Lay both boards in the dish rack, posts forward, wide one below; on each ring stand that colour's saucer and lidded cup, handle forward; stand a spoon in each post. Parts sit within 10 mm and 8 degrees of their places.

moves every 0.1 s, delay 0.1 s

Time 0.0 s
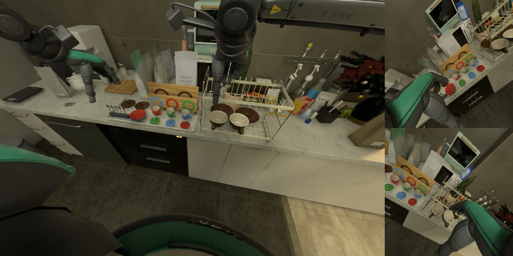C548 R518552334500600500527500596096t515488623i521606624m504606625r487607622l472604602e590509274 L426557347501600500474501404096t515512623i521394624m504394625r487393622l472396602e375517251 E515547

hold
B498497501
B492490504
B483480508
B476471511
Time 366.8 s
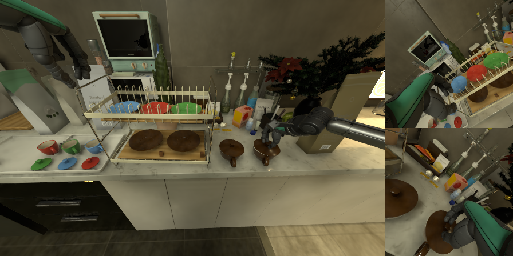C537 R581597351502600506499494600025t514526624i523566625m506567625r490543557l478541551e622541250 L437519321500598518499518402023t515472625i523434626m506434625r490460566l479461560e376516244 E500530

Rr500498506l501499506
Rr500499505
R500499500l501499504
R500492500m501500500r500500502l500500502
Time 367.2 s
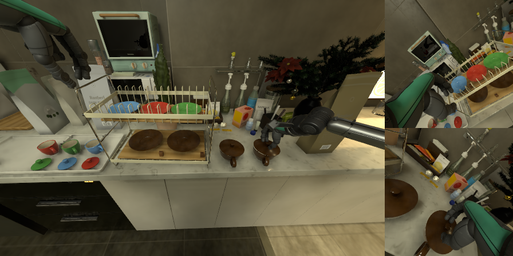C537 R581597351502600506499494600030t515524624i523569625m506569625r490540564l479539558e622541250 L437519321500598518499518402023t515472625i523434626m506434625r490460566l479461560e376516244 E500530

R500484500
R500473500r500500501
R500468499
R500469499
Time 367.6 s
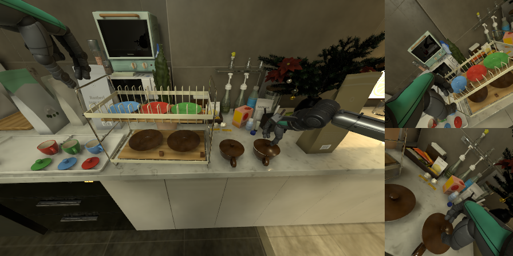C537 R581590352502600506499494600030t515524624i523569625m507569625r490540566l479539560e622540250 L437519321500598518499518402023t515472625i523434626m506434625r490460566l479461560e376516244 E500530

R500476500
R500486500
hold
hold
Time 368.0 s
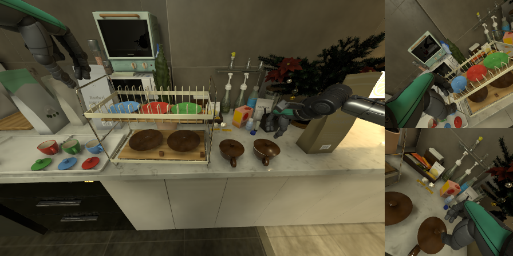C537 R581581351502600506499494600030t515524624i523569625m507569625r490540566l479539560e622538250 L437519321500598518499518402023t515472625i523434626m506434625r490460566l479461560e376516244 E500530

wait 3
R500483497
R500465494
R500449491
R499444489
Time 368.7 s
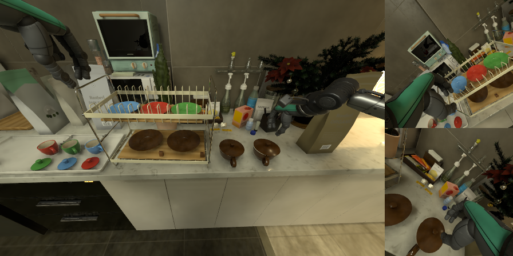C537 R581575350502600506499494600030t515524624i523569625m507569625r490540566l479539560e623537249 L437519321500598517499517402023t515472625i523434626m506434625r490460566l479461560e376516244 E500530

R499440489e499486502
R500440489e497485505
R500440489e495484506
R500441488e495484507
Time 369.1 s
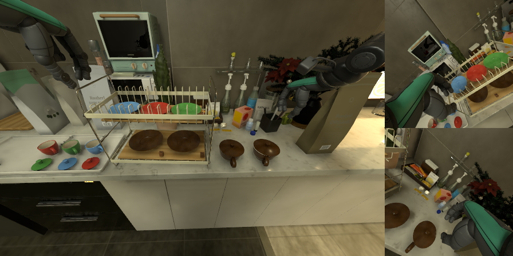C537 R581552346502600506499494600030t515524624i523569625m507569625r490540566l479539560e622532250 L437519321500598518499518402023t515472625i523434626m506434625r490460566l479461560e376517244 E500530

R497441486
R493443483501500500500
R484452474502500501500
R475464465504500501500
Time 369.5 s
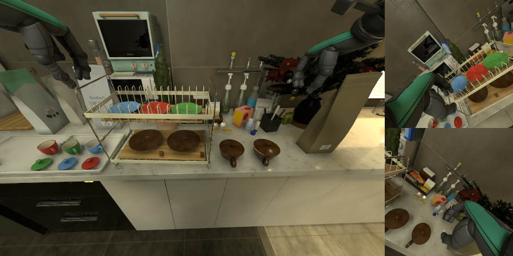C537 R580529341502600506499494600030t515524624i523569625m507569625r490540566l479539560e620526253 L437519321500598518499518402023t515472625i523434626m506434625r490460566l479461560e376516244 E500530

R467479458505501501500
R464490457506501501500
R468498464505501501500
R476500474504501501500e502496492
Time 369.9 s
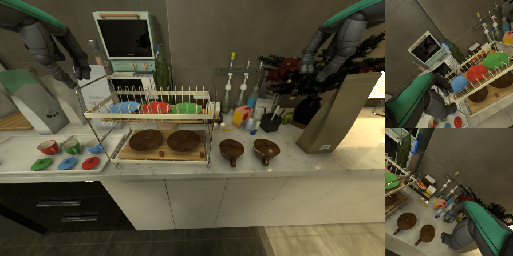C537 R568518326500599514500486599030t515524624i523569625m507569625r490540566l479539560e621523250 L437519321500598518499518402023t515472625i523434626m506434625r490460566l479461560e376516244 E500530

R487501486e500496496
hold
hold
hold
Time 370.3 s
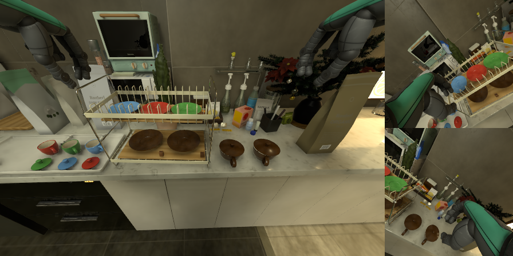C537 R561518319500598517501483598030t515524624i523569625m507569625r490540566l479539560e621522248 L437519321500598518499518402023t515472625i523434626m506434625r490460566l479461560e376516244 E500530

hold
B500501500
B500505500
B500510500
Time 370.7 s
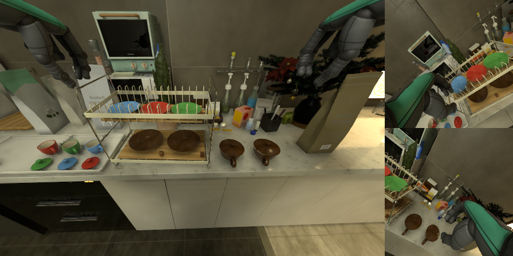C537 R561518319500599517501483599030t515524624i523569625m507569625r490540566l479539560e621522248 L437518321500598518499518402023t515472625i523434626m506434625r490460566l479461560e376516244 E500530

B500516500
B499522500
B499528500
B499533500
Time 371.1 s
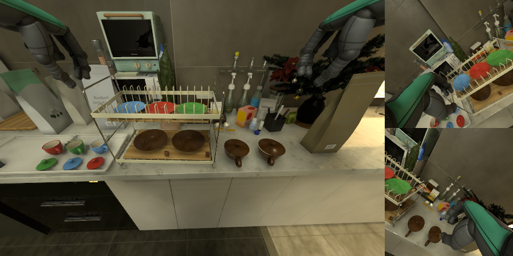C537 R561518319499599517501483599030t515524624i523569625m507569625r490540566l479539560e622522248 L437518321500598517499517402023t515472625i523434626m506434625r490460566l479461560e377516244 E500530

B499537501
B499542501
B499546500
B499551500
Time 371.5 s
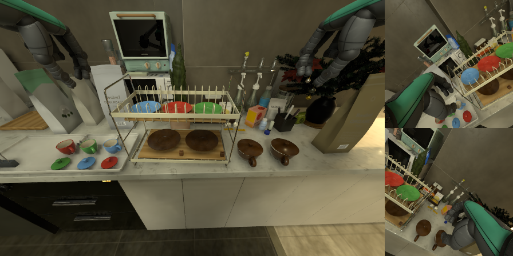C537 R561518319499599517501483599030t515524624i523569625m507569625r490540566l479539560e621522248 L437518321500598518499518402023t515472625i523434626m506434625r490460566l479461560e375516244 E500530

B499554500
B499558501
B499560500
B498563501
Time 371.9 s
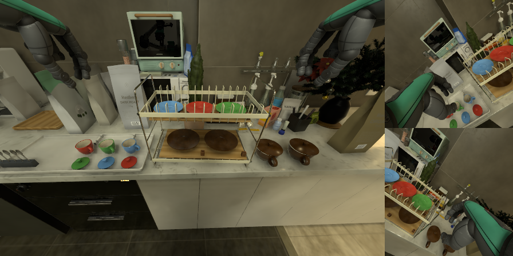C537 R561518319500599517501483599030t515524624i523569625m507569625r490540566l479539560e624522248 L437518321500598518499518402023t515472625i523434626m506434625r490460566l479461560e379516244 E500530

B498564500
B498566501
B499567500
B499567501
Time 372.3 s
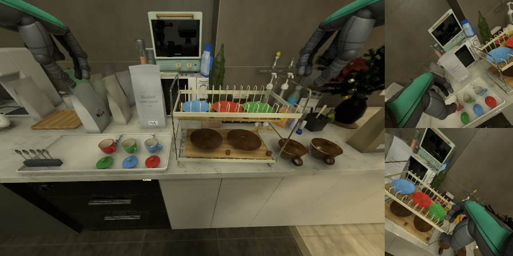C537 R561518319500599517501483599030t515524624i523569625m507569625r490540566l479539560e624522248 L437518321500598518499518402023t515472625i523434626m506434625r490460566l479461560e379516244 E500530

B499567500
B498566501
B498566500
B498564501
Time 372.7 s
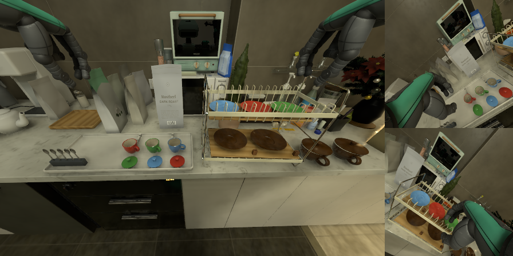C537 R561518319500599517501483599030t515524624i523569625m507569625r490540566l479539560e621522248 L437518321500598517499517402023t515472625i523434626m506434625r490460566l479461560e376516244 E500530

B499562500
B499559501
B499556500
B499552501
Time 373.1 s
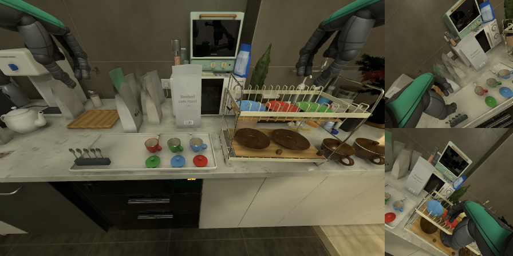C537 R561518319500599517501483599030t515524624i523569625m507569625r490540566l479539560e624522248 L437519321500598518499518402023t515472625i523434626m506434625r490460566l479461560e379516244 E500530

B499549500
B499545501
B499540500
B499535500
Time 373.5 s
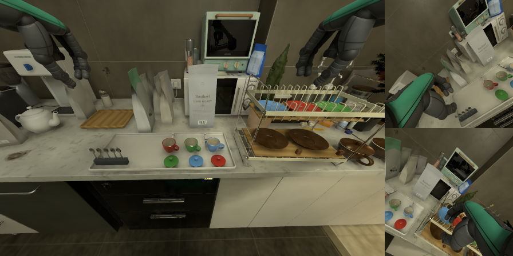C537 R561518319500599517501483599030t515524624i523569625m507569625r490540566l479539560e622522248 L437519321500598518499518402023t515472625i523434626m506434625r490460566l479461560e376516244 E500530

B499530500
B499525500
B500520500
B500514500
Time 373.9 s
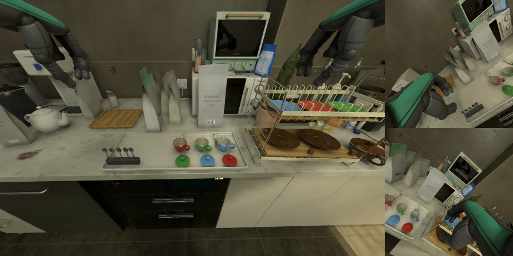C537 R561518319500599517501483599030t515524624i523569625m507569625r490540566l479539560e621522248 L437518321500598518499518402023t515472625i523434626m506434625r490460566l479461560e376516244 E500530

B500508501
hold
hold
hold
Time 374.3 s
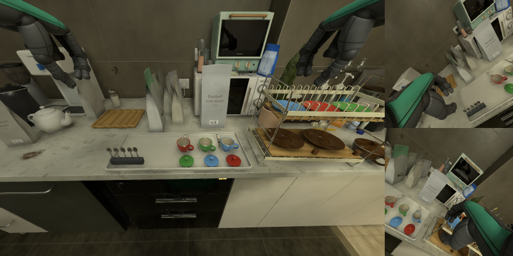C537 R561518319500599517501483599030t515524624i523569625m507569625r490540566l479539560e621522248 L437519321500598518499518402023t515472625i523434626m506434625r490460566l479461560e376516244 E500530

hold
hold
L510511503500501500500t500501500i500499500m500499500
L524522506500503500500t500503500i500496500m500496500
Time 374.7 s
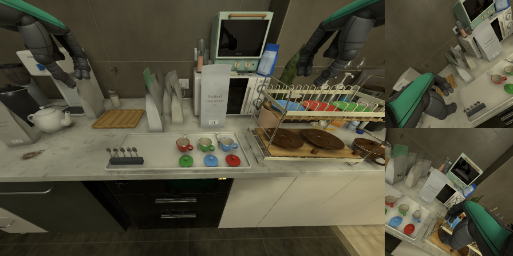C537 R561518319500599517501483599030t515524624i523569625m507569625r490540566l479539560e621522248 L437519321500598518499518402023t515472625i523434626m506434625r490460566l479461560e376516244 E500530

L537532508500505500500
L542536510500505500500
L544539510500505500500t500501500
L543539510500505499500e514491524
